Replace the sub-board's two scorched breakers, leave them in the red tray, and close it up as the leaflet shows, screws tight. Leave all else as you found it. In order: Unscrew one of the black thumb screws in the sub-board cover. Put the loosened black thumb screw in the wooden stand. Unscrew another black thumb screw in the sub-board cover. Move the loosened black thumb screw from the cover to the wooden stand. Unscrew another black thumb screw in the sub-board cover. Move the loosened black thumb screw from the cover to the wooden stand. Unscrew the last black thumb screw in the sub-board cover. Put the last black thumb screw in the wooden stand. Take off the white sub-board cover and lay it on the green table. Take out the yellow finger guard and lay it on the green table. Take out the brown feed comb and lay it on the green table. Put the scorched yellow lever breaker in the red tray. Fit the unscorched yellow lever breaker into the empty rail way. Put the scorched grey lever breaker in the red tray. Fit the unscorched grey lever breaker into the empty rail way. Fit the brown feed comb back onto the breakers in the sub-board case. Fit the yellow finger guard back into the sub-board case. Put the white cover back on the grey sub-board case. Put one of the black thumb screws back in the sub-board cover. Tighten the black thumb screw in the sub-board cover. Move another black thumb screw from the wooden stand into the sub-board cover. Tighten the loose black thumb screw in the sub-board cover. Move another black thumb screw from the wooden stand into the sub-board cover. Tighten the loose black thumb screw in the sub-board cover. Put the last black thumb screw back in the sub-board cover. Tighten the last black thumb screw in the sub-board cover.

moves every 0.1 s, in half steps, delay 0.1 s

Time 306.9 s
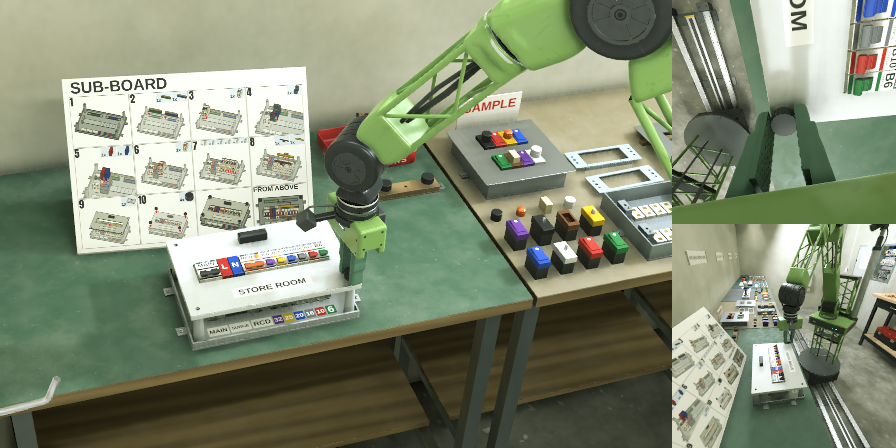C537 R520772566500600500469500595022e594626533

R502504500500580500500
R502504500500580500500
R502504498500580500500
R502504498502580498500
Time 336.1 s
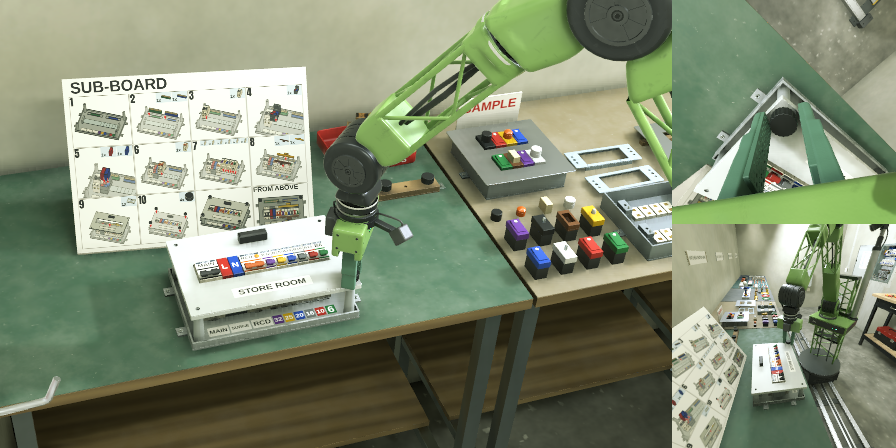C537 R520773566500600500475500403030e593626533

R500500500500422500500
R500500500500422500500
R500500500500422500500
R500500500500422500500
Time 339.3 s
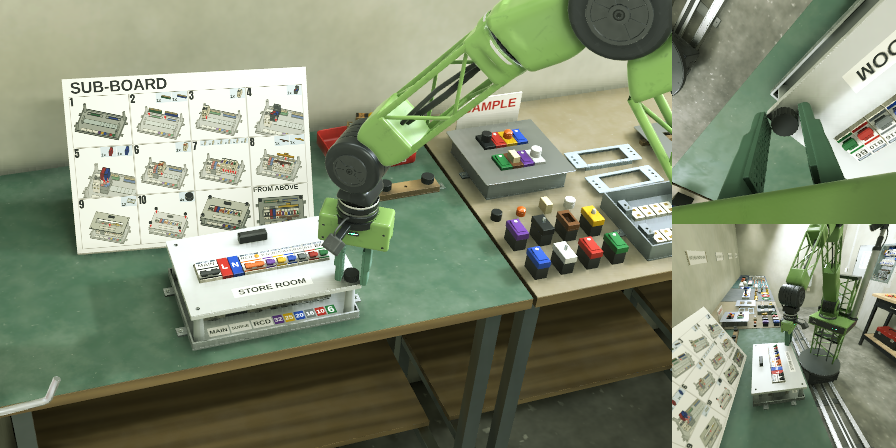C537 R520773566500600500400500507030e593626533

R500500500502422500500
R500500500502422500500
R500500500500420500500
R500500500500420500500
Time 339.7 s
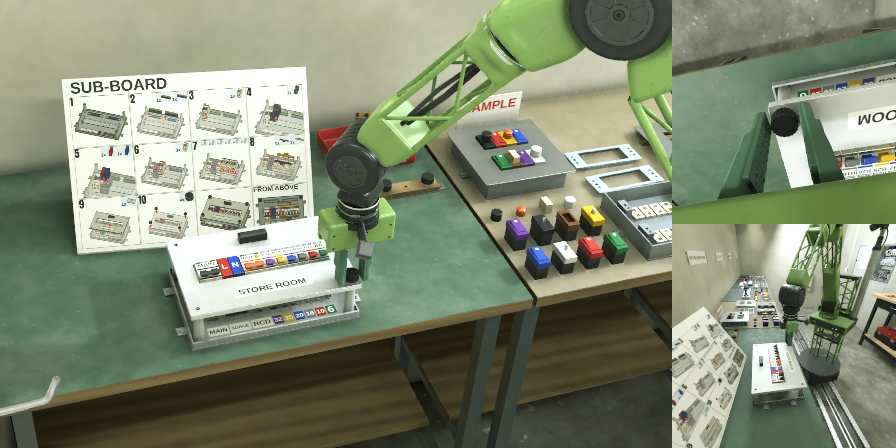C537 R520773566500600500414500448030e593626533

R500500500500428500500
R500500500500456500500
R500500500
R500500500500498500500
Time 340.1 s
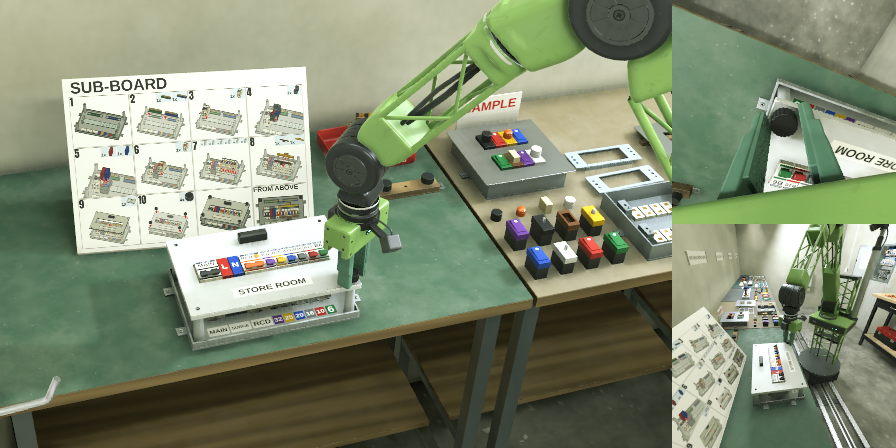C537 R520773566500600500443500418030e593626533

hold
R500500500500506500480
R500500500500534500500
R500500500500564500500
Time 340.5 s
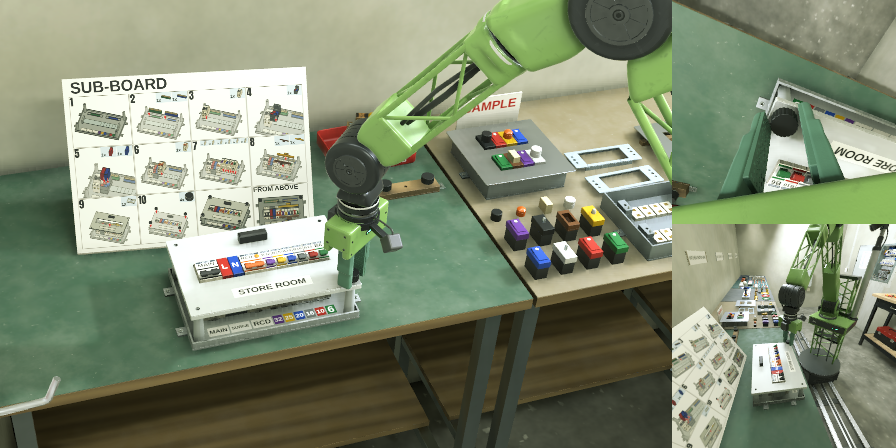C537 R520773566500600500439500421024e593626533

R500500500500576500500
R500500500500578500500
R500500500500580500500
R500500500500580500500
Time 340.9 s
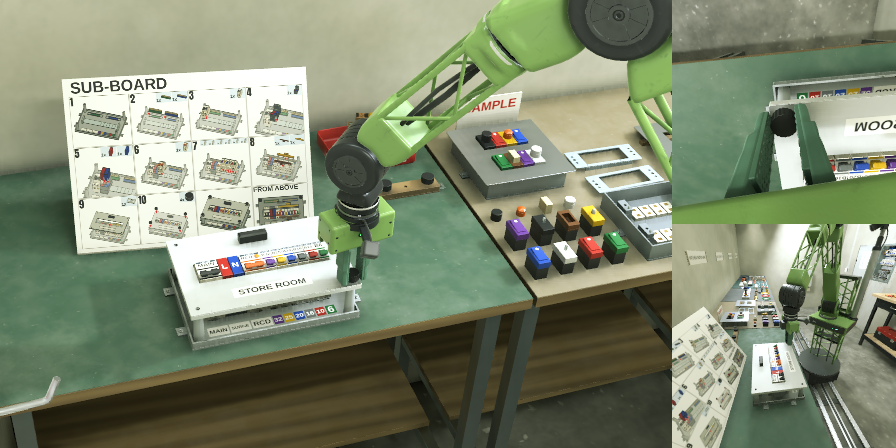C537 R520773566500600500406500467023e593626533

R500500500500578500500
R500500500500578500500
R502500500500580500500
R502500500500580500500
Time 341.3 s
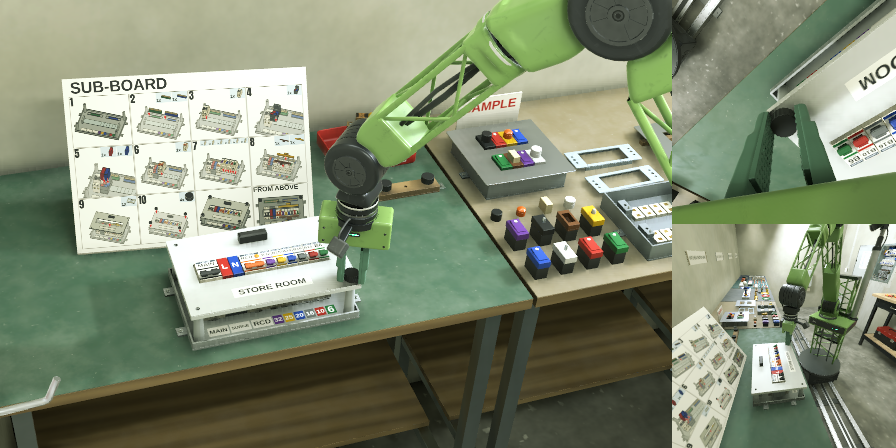C537 R520773566500600500402500519023e593626533

R502500500500578500500
R502500500500578500500
R502500500500580500500
R502500500500580500500
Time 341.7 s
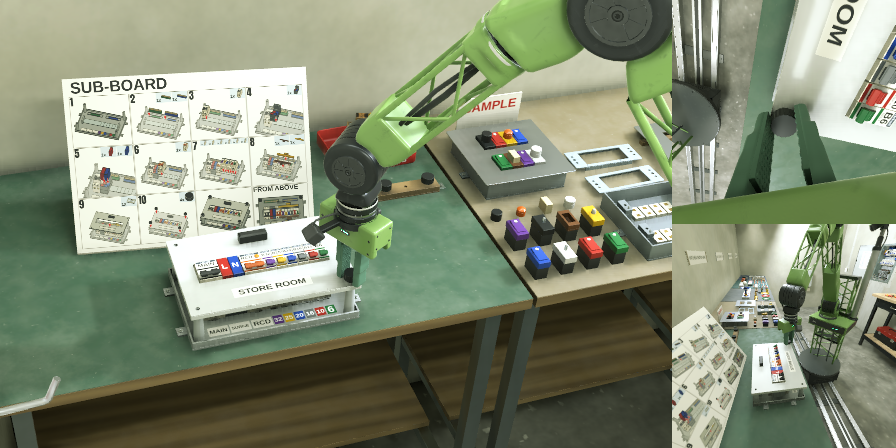C537 R520773566500600500436500577023e593626533

R502500500500578500500
R502500500500578502500
R502500500500580500500
R502500498500580500500
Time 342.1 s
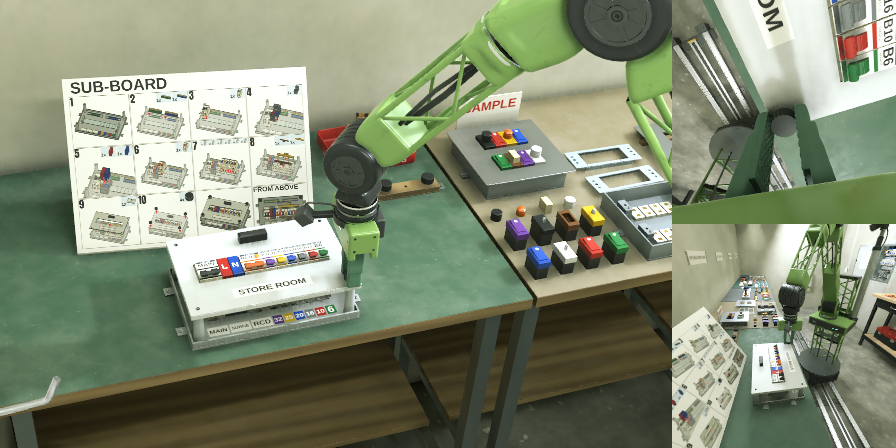C537 R520773566500600500491500600023e593626533

R502500498500580500500
R502500498500582500500
R502500498500582500500
R500500500500582500500
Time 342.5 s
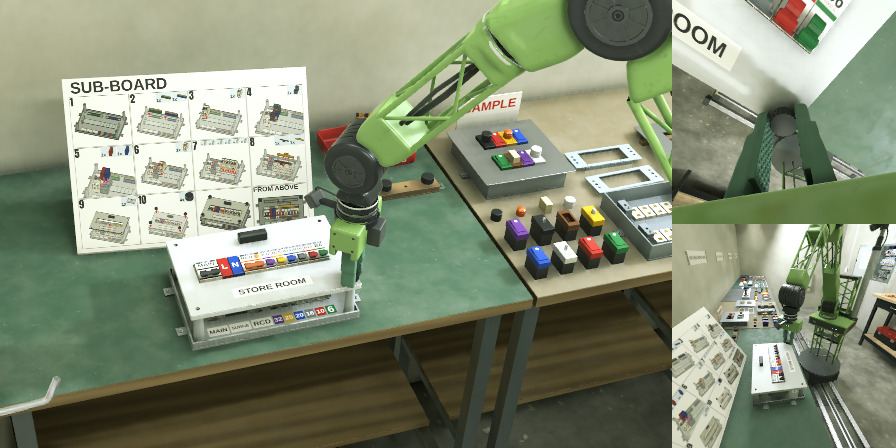C537 R520773566500600500549500587023e593626533

R500500500500582500500
R500500500500582500500
R500500500500560500500
hold
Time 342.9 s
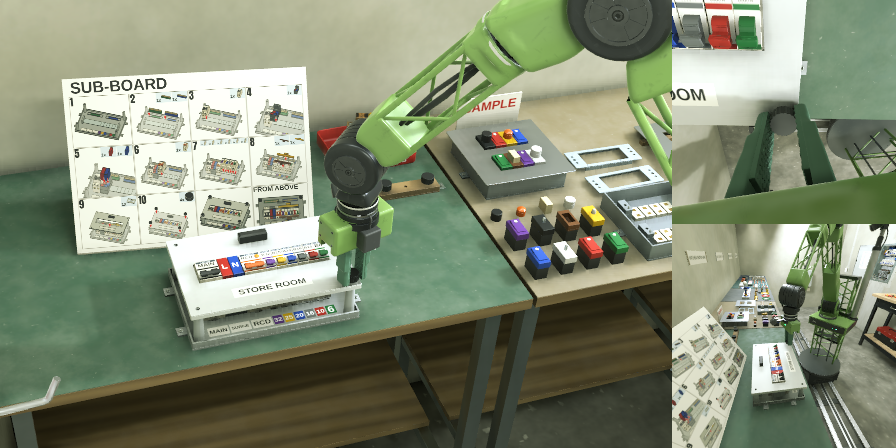C537 R520773566500600500586500551023e593626533

hold
R500500500500538500500
R500500500500570500500
R500500502500580500500
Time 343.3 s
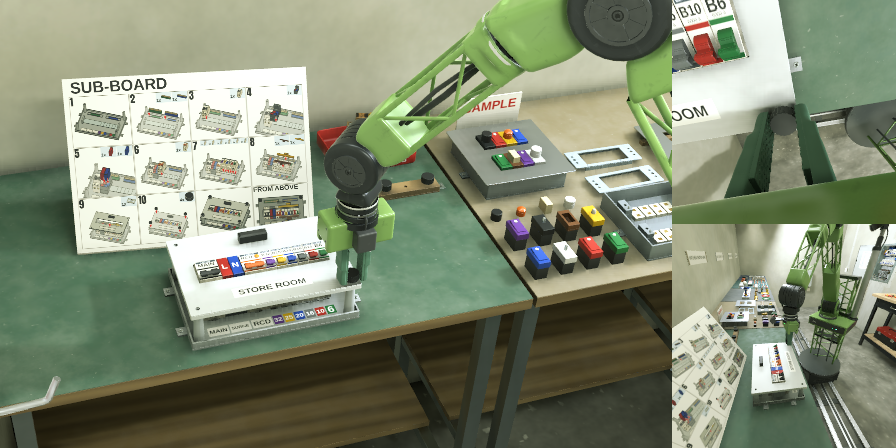C537 R520773566500600500595500531023e593626533

R502500502502580500500
R502500500500582500510
R500500498500562500500
R502500500500528500500
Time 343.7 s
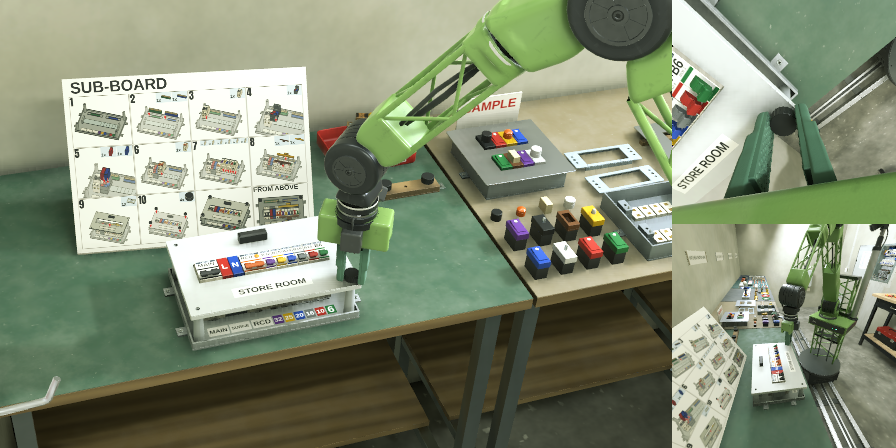C537 R520773566500600500594500467027e593626533

hold
R500500500500502500500
hold
hold
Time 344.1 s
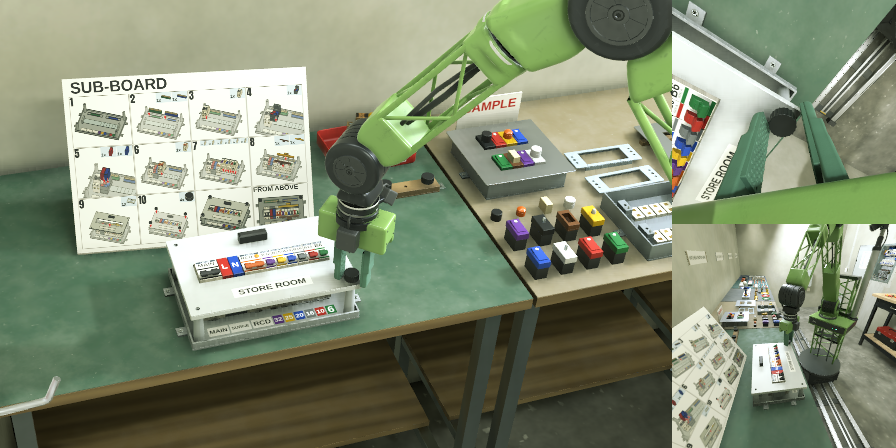C537 R520773566500600500592500460033e593626533

R500496502
R500476500500496500500
R502452502500490500500
R506432520500470500500
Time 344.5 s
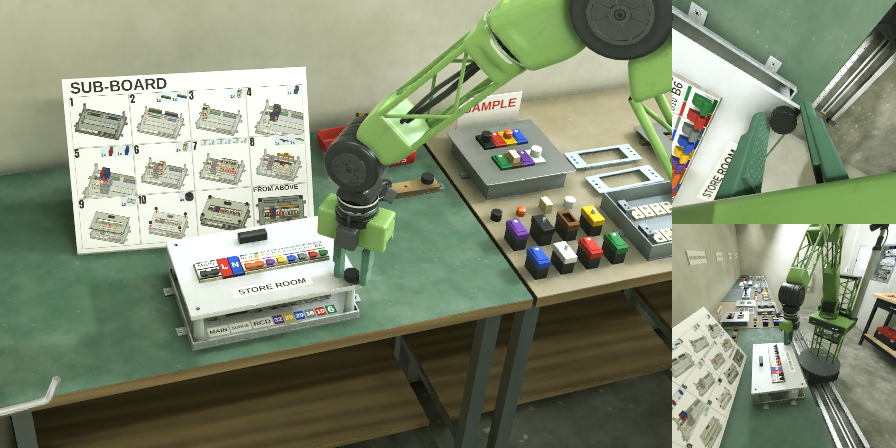C537 R520771566500600500592500461033e594625533

R509430543500450500500
R513454569500444500500
R520484586500446498500
R521504597500450498500
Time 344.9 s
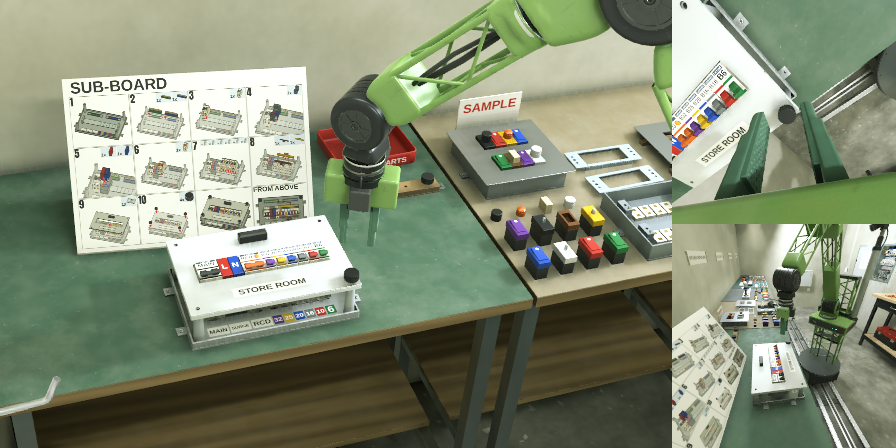C537 R523757577500600500600500498033e602622537

R521508597500452500500
R521508597500454500500
R521510597500454500500
R521510597502454500500
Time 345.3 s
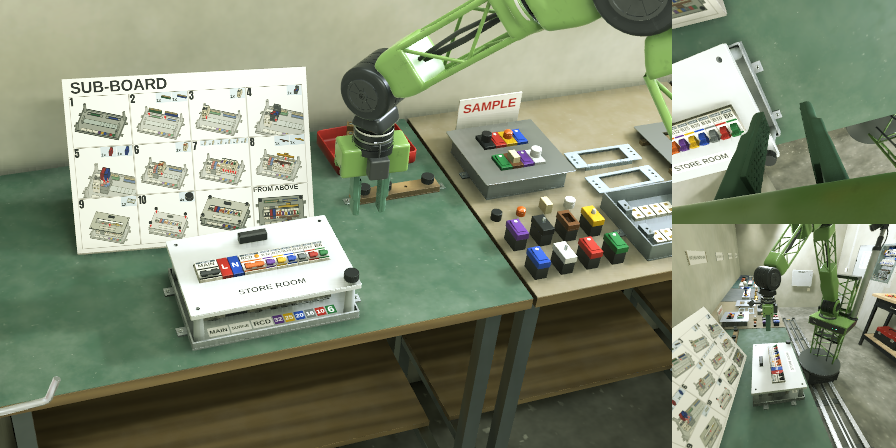C537 R527759596500600500596500530033e603625546

R521508597502454500500
R519510597500454500500
R519510599500454500500
R521510597502454500500
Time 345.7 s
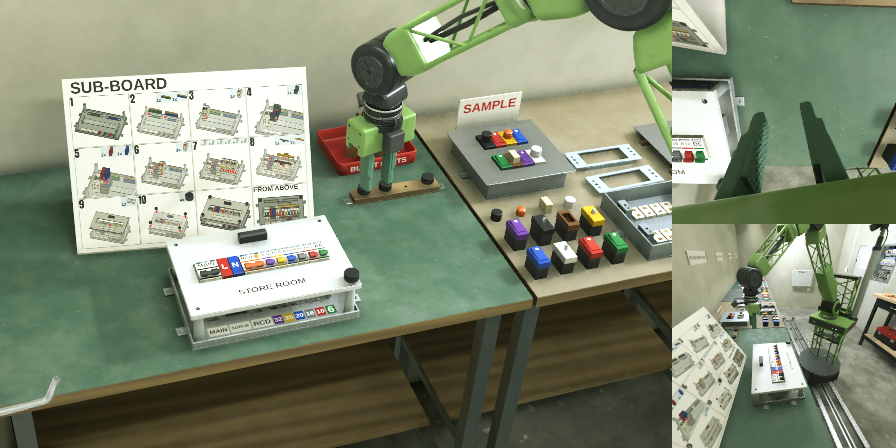C537 R531761618500600500579500561033e604630559

R522512595502452500500
R520522593500450500500
R520538586500446500500
R513560569502444500500
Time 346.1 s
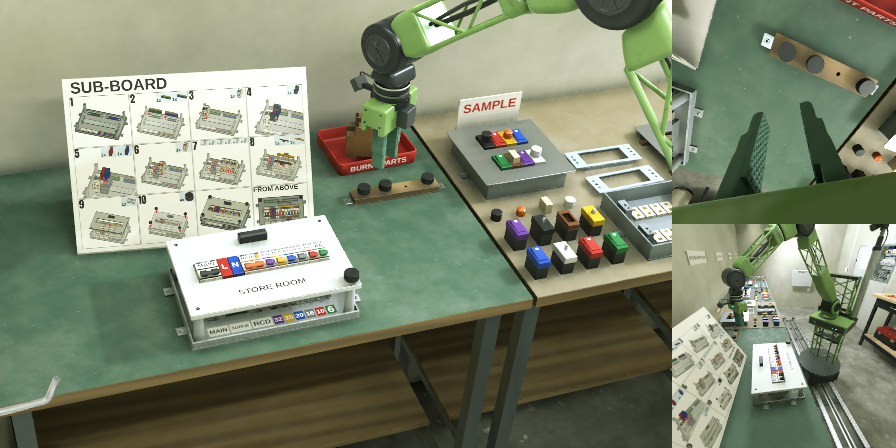C537 R536765642500600499547501588033e604639576

R510574545502446500500
R505572524502460500500
R502554509502476500500
R498528498
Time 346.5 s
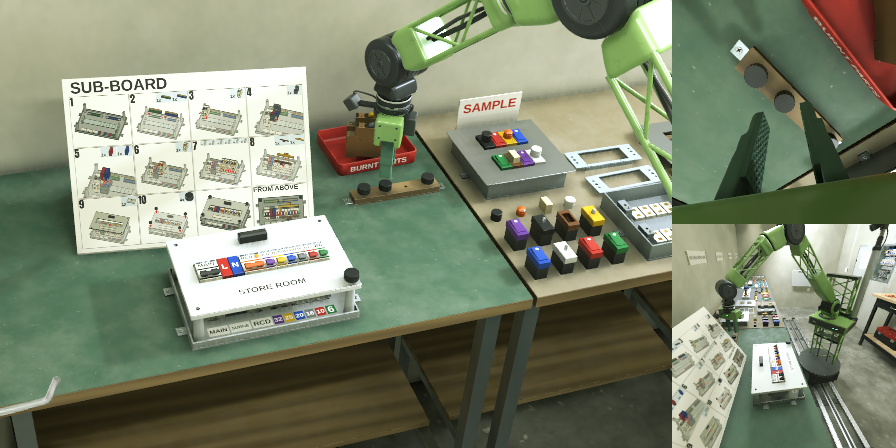C537 R538780651500600500514500599033e601647583

R498510498500498500500
hold
hold
R500512500
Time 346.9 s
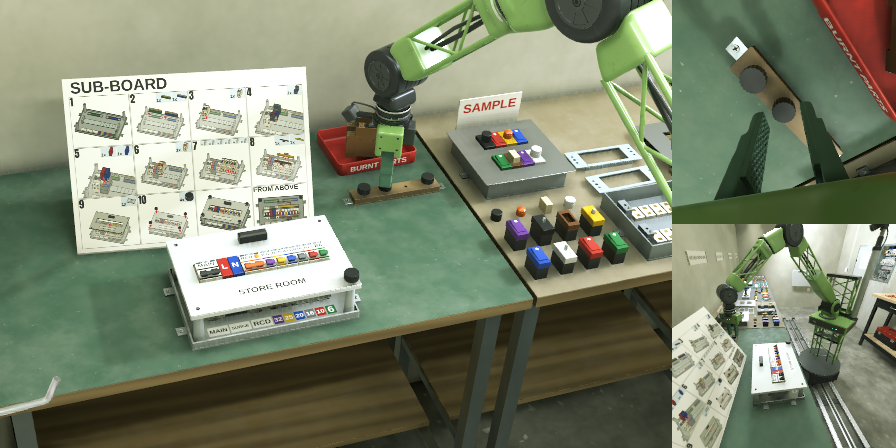C537 R538782650500600500511500599033e601648584

R500522500
R500526500
R500522500
R500512500
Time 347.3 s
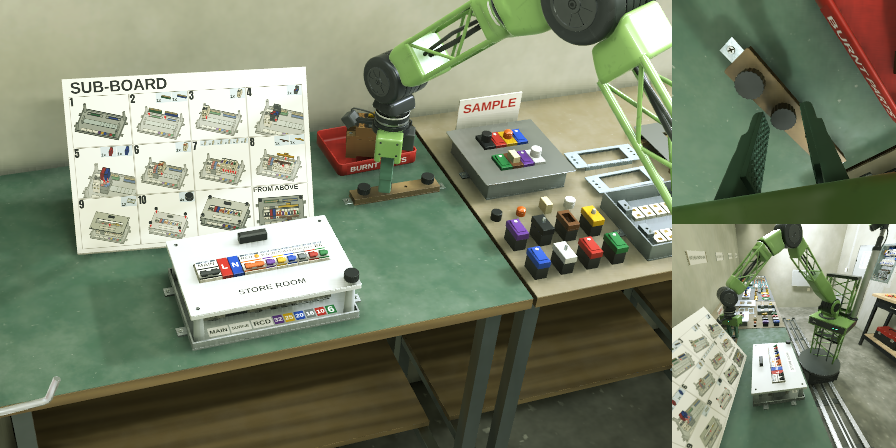C537 R538787650500600500511500599033e599650585

R500504500
R500498500500500500477
hold
hold
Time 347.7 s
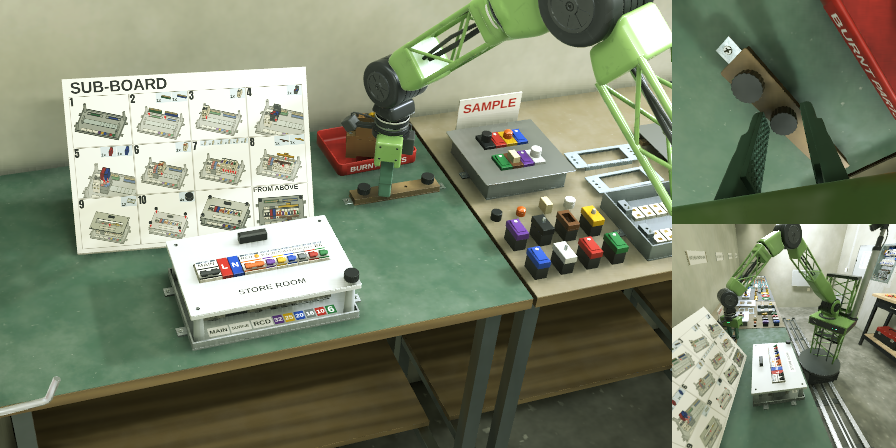C537 R538788650500600500511500599027e599651585

hold
hold
hold
hold
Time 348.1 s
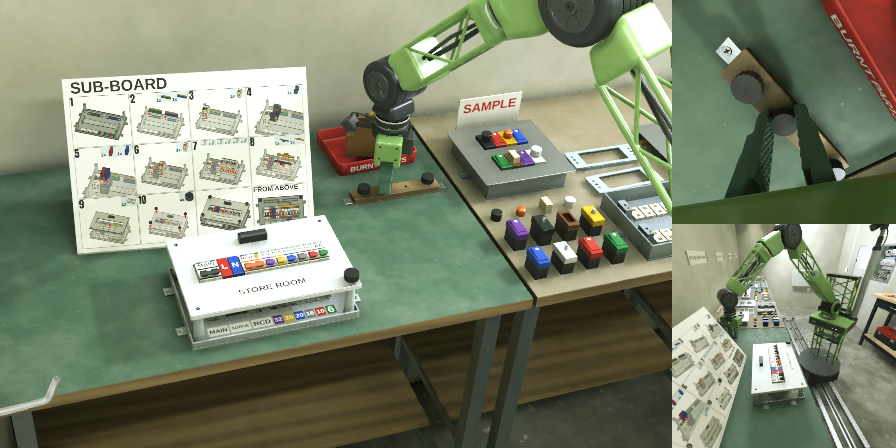C537 R538788650500600500511500599023e599650585

hold
R500484500500498500500
R500466500500494500500
R502440498500482500500
R500422500500468500500
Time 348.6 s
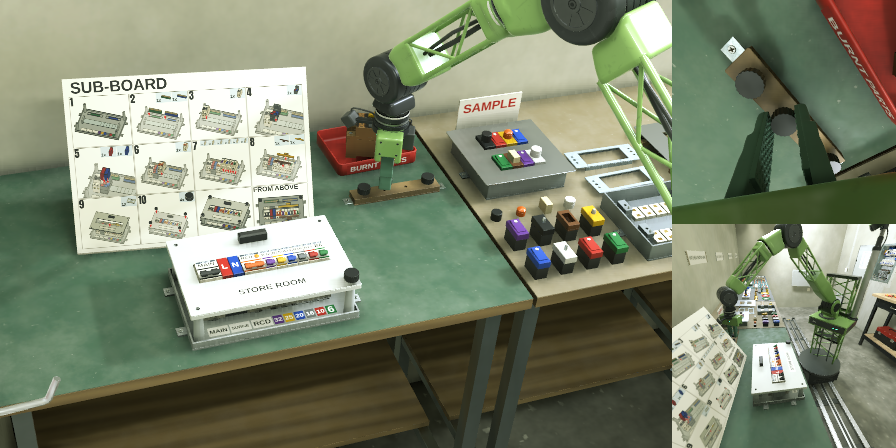C537 R538782650500600500507500600023e601647583

R500406500500460498500
R498400500500456498500
R495398495500452500500
R488400489500448500500
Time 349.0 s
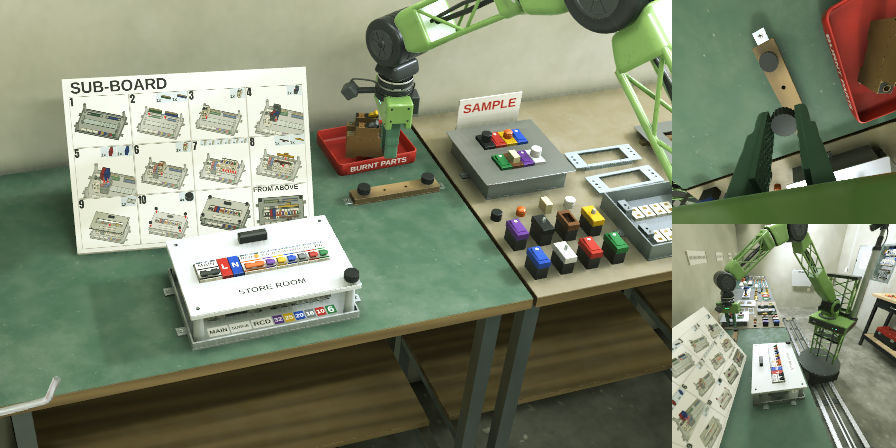C537 R538761650500600500476500597023e607638576

R468412478500444500500
R448428466498440500500
R433450452500440500500
R422474444500444500500
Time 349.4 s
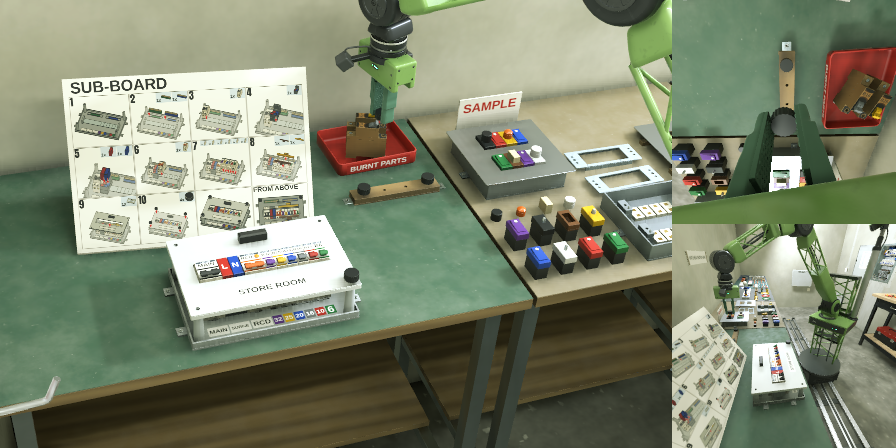C537 R529743644500600500436500577023e605635569

R417494440500450500500
R415504440500454500500
R417506438500456500500
R417506440500456500500
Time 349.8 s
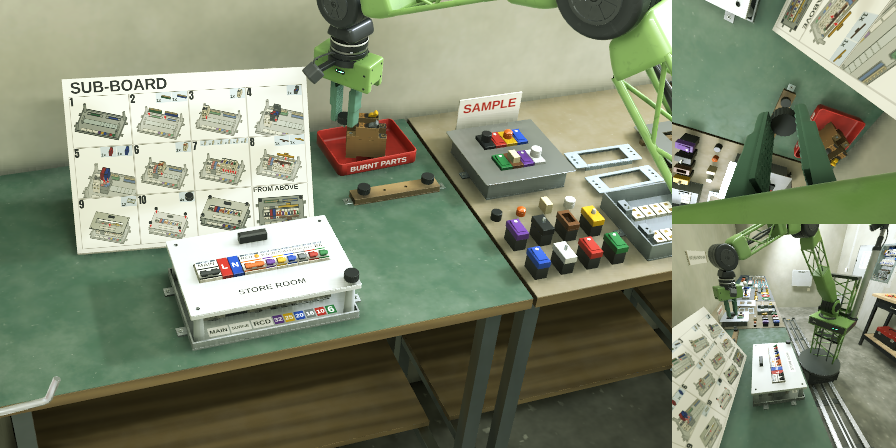C537 R511741631500600500412500547023e594638562

R417508440500456500500
R417506440500456502500
R417506440500456502500
R417508440500456500500
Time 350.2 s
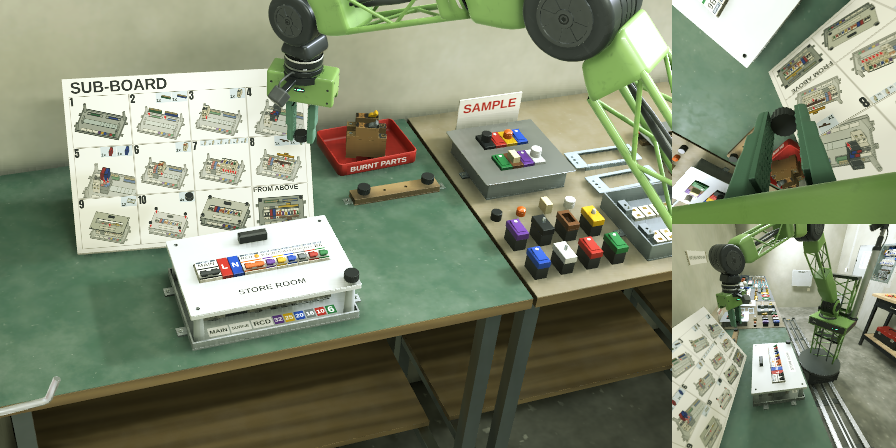C537 R493743617500600500401500515023e583644557

R416506438500456500500
R415506440500454500500
R417508440500454500500
R417508440498456500500
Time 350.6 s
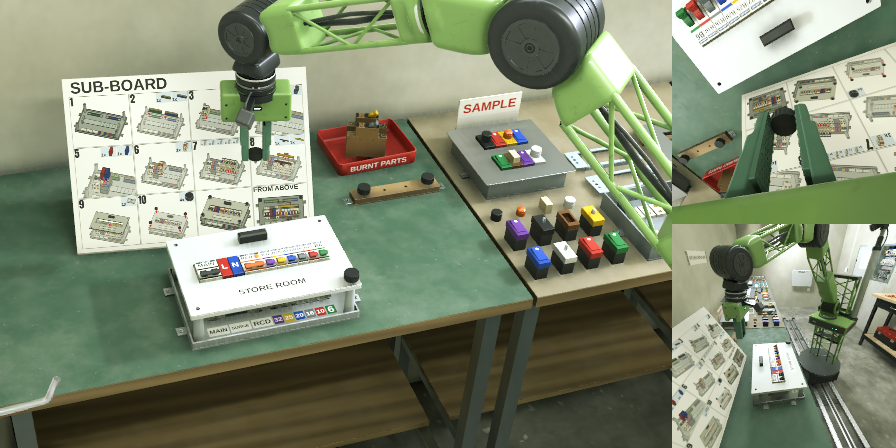C537 R474744604500600500402501479023e571652550

R417510440498454502500
R419522443500452502500
R426538445500448500500
R437558453500442500500
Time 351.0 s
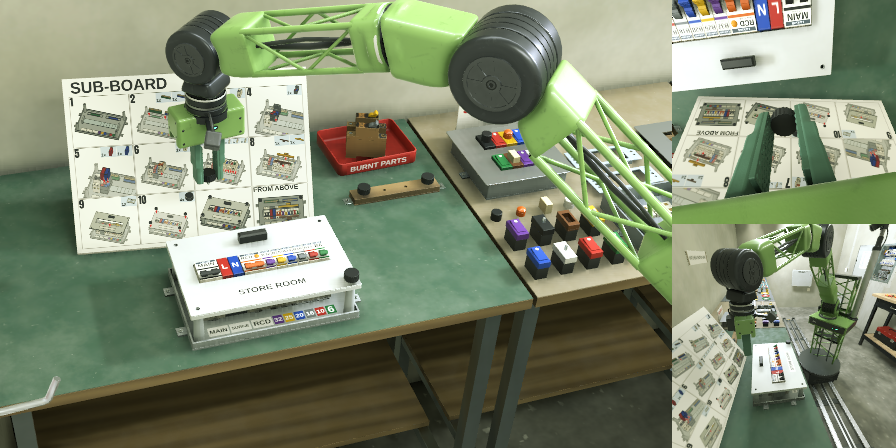C537 R456748590500600500416500446023e558663545

R456578470500444502500
R473586482500450502500
R488572491500466500500
R497550497500482500500
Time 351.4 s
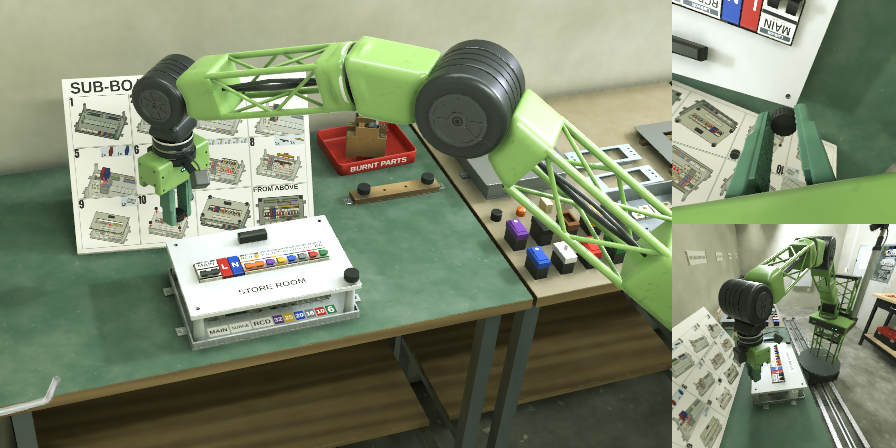C537 R447765584500600500444500417023e551673544

R500522500
hold
R502500500500500500500
hold
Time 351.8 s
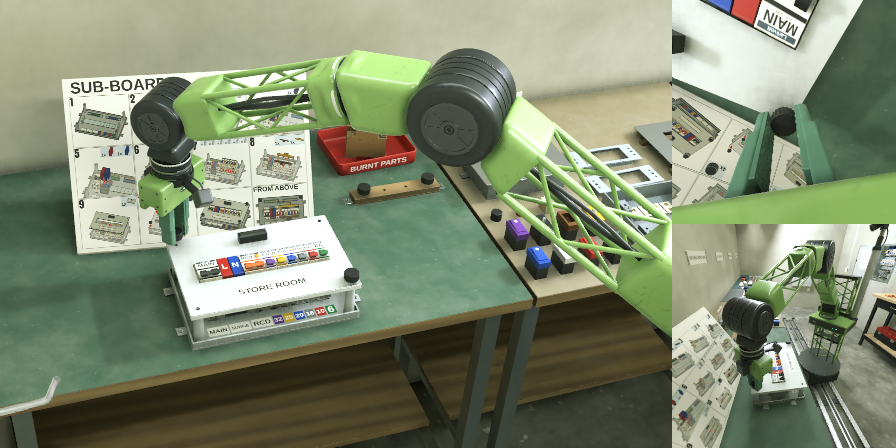C537 R447770584500600500448500414023e551673544

hold
R500504500
R500506500
R500508500
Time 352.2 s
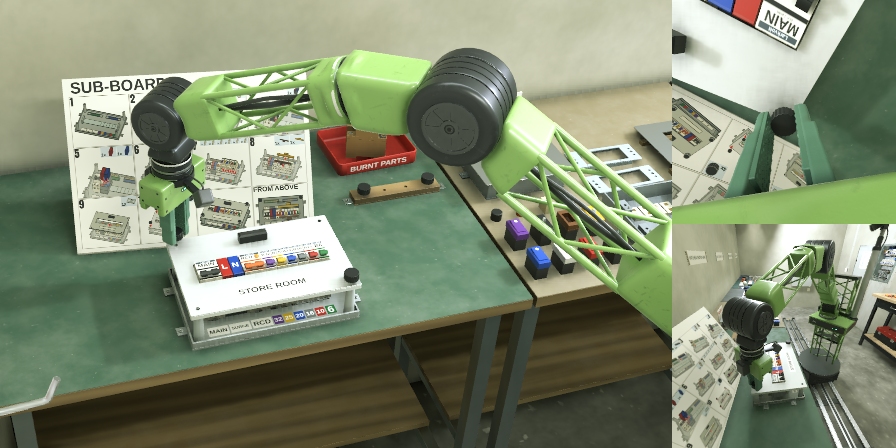C537 R447770584500600500448500414023e551674544

R500508500
R500508500
R500508500
hold
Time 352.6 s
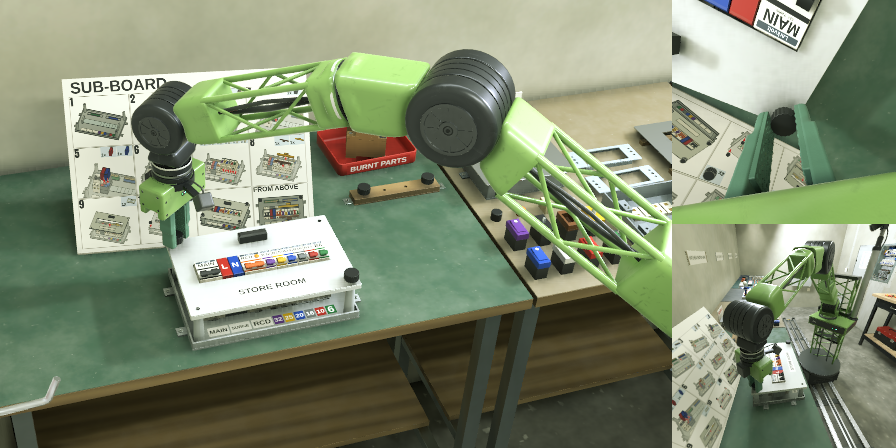C537 R447772584500600500448500414023e550674544

R500500500
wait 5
R500500500500534500500
R500500500500568500500
R500500500500578500500
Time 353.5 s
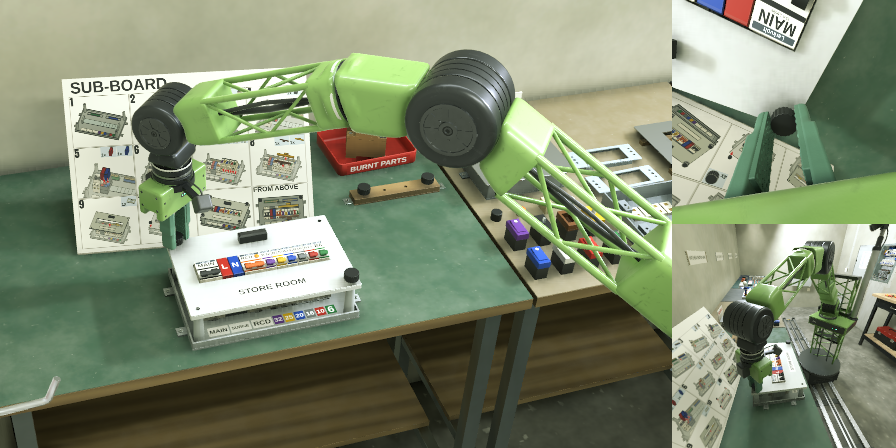C537 R447772584500600500434500425023e550674544

R500500500500578500500
R500500500500578500500
R500500500500578500500
R502500500500580500500
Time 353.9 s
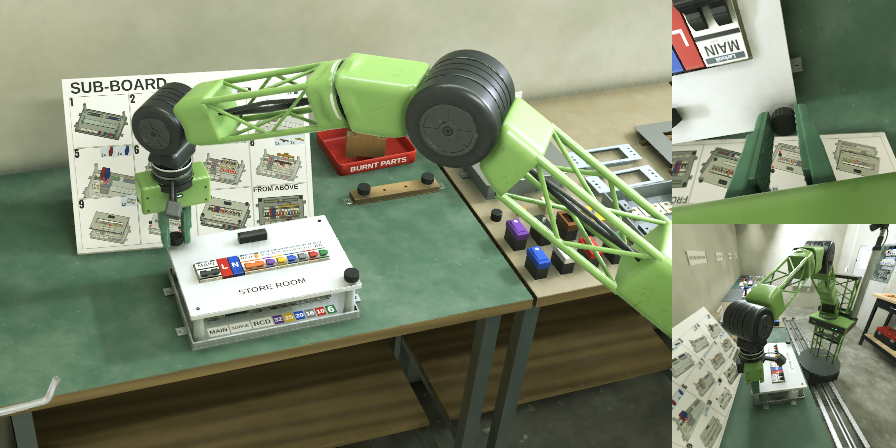C537 R447772584500600500405500468023e550674544

R502500500500580500500
R502500500500578500500
R502500500500578500500
R502500500500580500500
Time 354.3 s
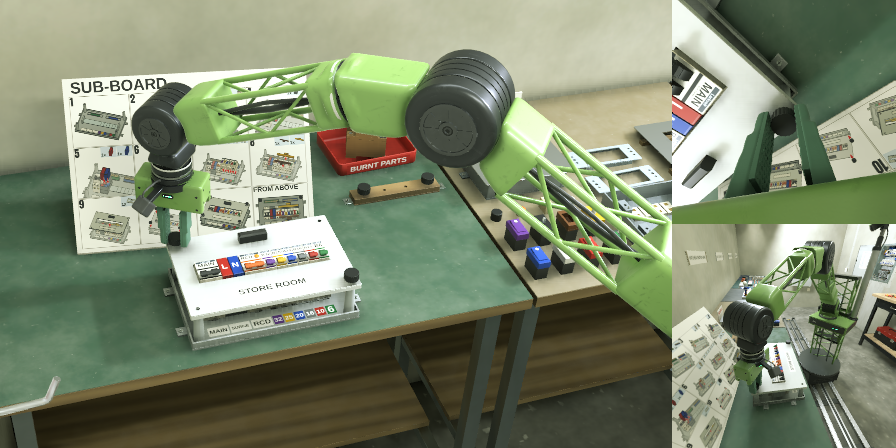C537 R447772584500600500407500535023e550674544

R502500500500580500500
R502500500500578500500
R502500500500578500500
R502500500500580500500
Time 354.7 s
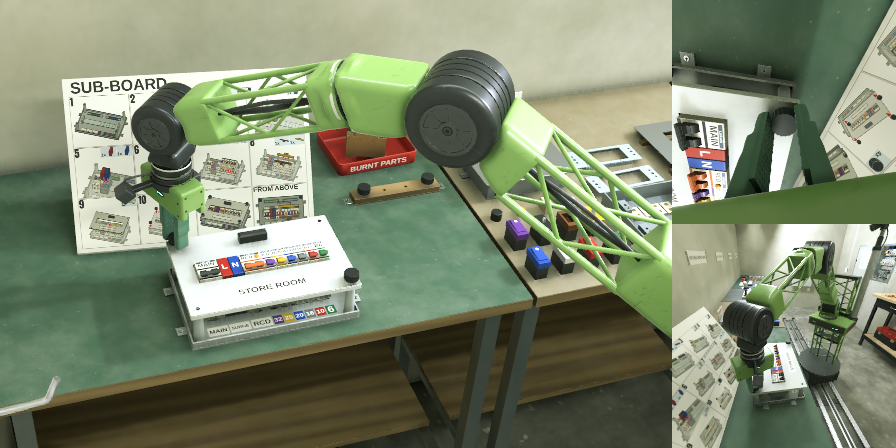C537 R447772584500600500444500583023e550674544

R502500500500580500500
R502500500500578500500
R502500500500578500500
R502500500500580500500
